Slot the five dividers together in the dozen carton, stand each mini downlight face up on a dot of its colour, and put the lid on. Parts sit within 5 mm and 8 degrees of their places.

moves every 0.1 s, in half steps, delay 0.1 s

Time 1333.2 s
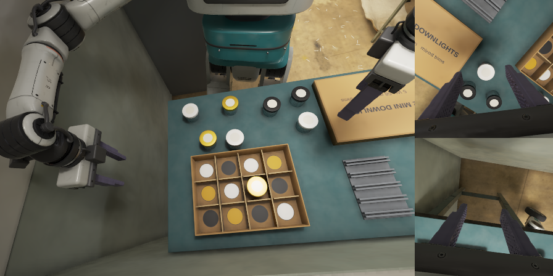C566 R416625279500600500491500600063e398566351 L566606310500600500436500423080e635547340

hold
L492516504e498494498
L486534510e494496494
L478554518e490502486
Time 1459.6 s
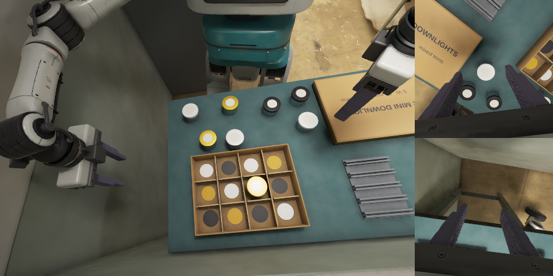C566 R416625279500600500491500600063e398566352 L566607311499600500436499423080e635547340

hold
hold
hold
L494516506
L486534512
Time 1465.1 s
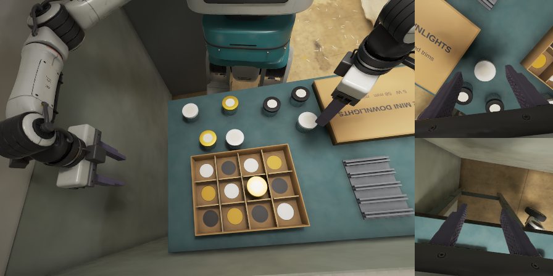C566 R416625279500600500491500600063e398566352 L562619314499600500436499423080e634548338

L518444484
L512464490
L506484496
L502494498
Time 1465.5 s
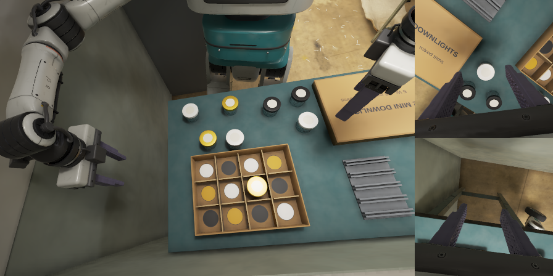C566 R416625279500600500491500600063e398566352 L566606311499600500436500423080e635546340

hold
hold
L494516504
L486534510e494496494
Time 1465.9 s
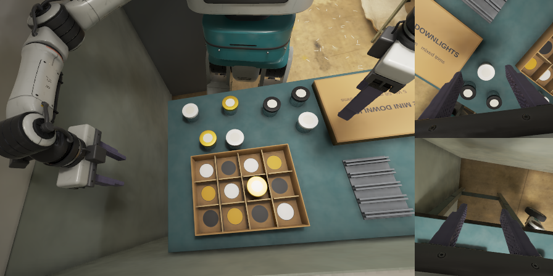C566 R416625279500600500491500600063e398566352 L566606310500600500436500423080e635546340

L478554518
L470570525
L466586529
L466592529
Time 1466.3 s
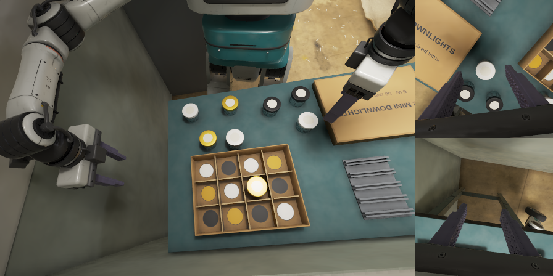C566 R416625279500600500491500600063e398566352 L562617314500600500436500423080e633546337

L472586524e473508464
L478574518
L486556510
L494538506
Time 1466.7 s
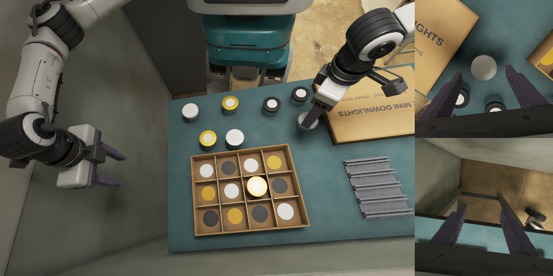C566 R416625279500600500491500600063e398566351 L556636319500600500436500423080e627548329

L498520502
L500506500500500500500
hold
hold
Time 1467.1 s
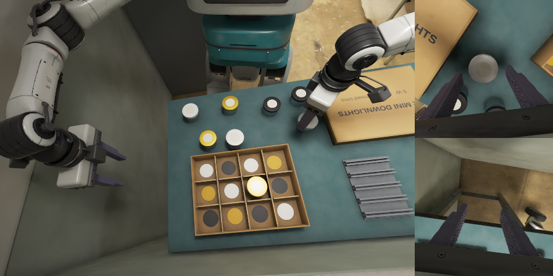C566 R416625279500600500491500600063e398566351 L555641320500600500436500423080e626550327

L506484496
L512466490
L518446484
L524430480
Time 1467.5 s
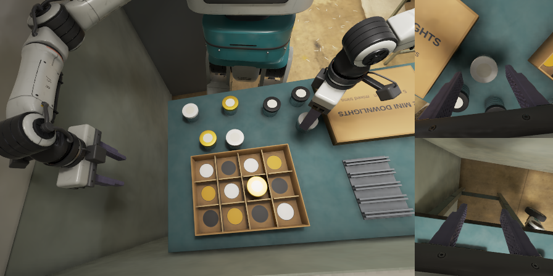C566 R416625279500600500491500600063e398566351 L557636318500600500436500423080e628550329

L528414476
L530406473
L530412475
L526426480
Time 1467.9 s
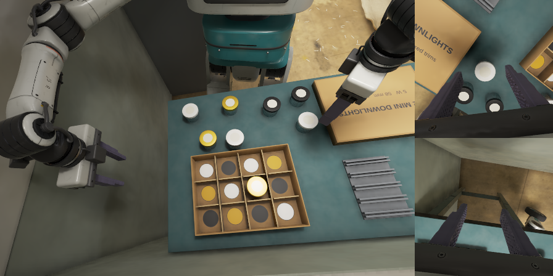C566 R416625279500600500491500600063e398566352 L563617313500600500436500423080e633548337

L518444486
L512462490
L506482494
hold
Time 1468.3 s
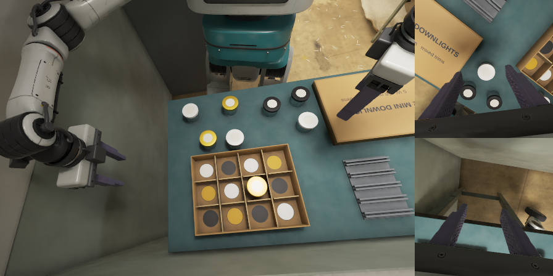C566 R416625279500600500491500600063e398566352 L566606310500600500436500423080e635547340

hold
hold
L494516506
L488534512
L478554518e494500490
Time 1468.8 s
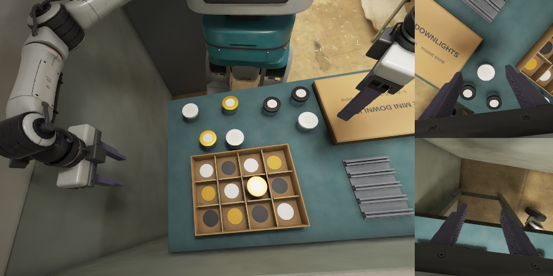C566 R416625279500600500491500600063e398566352 L566607311500600500436500423080e635547339

L470570525e488498482
L466584529
L466592529
L470586525
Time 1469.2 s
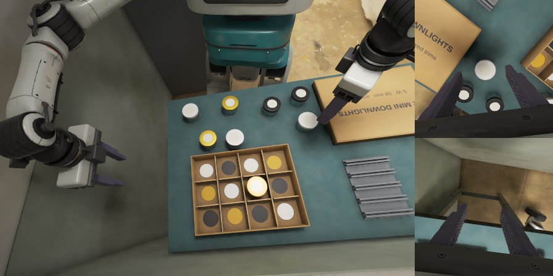C566 R416625279500600500491500600063e398566351 L560622316501600500436501423080e632547335

L478574518
L488556510e488508480
L494538504e492506488
L498518500
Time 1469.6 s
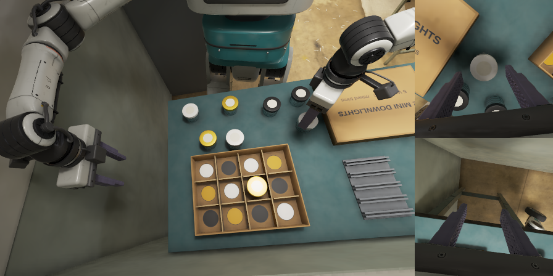C566 R416625279500600500491500600063e398566351 L555638320501600500436501423080e627550328

L500506500
hold
hold
L504484496
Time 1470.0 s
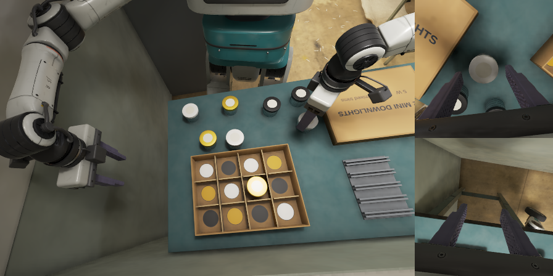C566 R416625279500600500491500600063e398566351 L555641320500600500436500423080e626551327

L510466492
L518446486
L524430480
L530414475
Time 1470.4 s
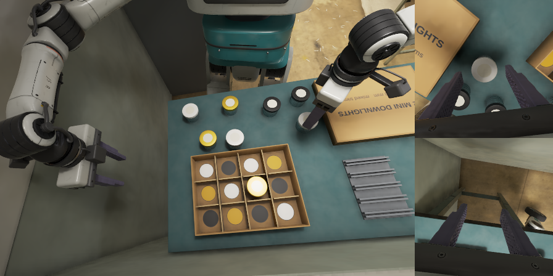C566 R416625279500600500491500600063e398566351 L558632317500600500436500423080e629550331

L532406473e523484536
L530412475e514482528
L524426480
L518446486
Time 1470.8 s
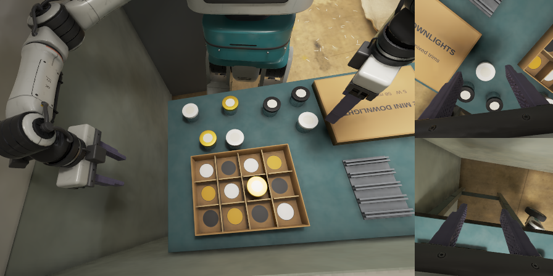C566 R416625279500600500491500600063e398566351 L564613312500600500436500423080e634547339

L512464488
L508482494
hold
L500500500
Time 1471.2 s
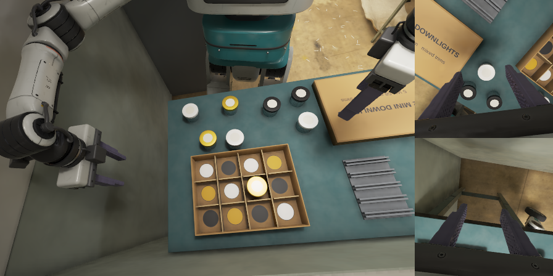C566 R416625279500600500491500600063e398566352 L567606310500600500436500423080e635546340

hold
L498504500
L494516506
L486532512
L478552518
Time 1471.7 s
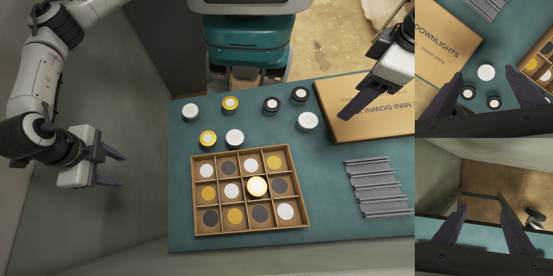C566 R416625279500600500491500600063e398566352 L566607311500600500436500423080e635546340

L470570525e490502482
L464584529e482502472
L464590529e475510462
L470586525e475512462
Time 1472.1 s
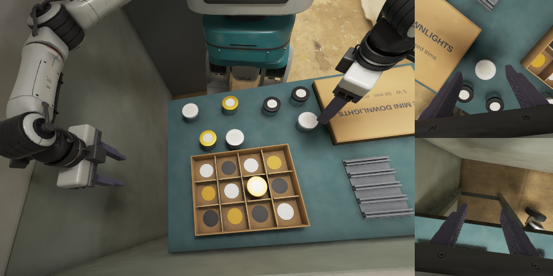C566 R416625279500600500491500600063e398566351 L560622316501600500436500423080e632547335

L478574518e479516468
L488556510e486516478
L494540504e496510488
L498520500
